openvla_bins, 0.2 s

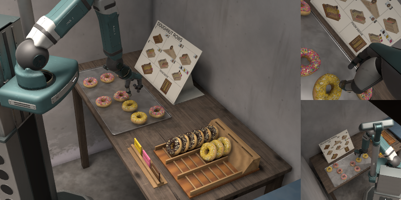R -78 -39 1857, -1 82 57, 76 -36 53, 21, tips 15 22 124, 15 72 126, 6 44 74. Base. Camera 1903, 1 -82 -57

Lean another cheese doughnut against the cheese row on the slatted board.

127 144 139 128 128 128 54 128 128 128 128 128 128 128 128 128 128 128 128
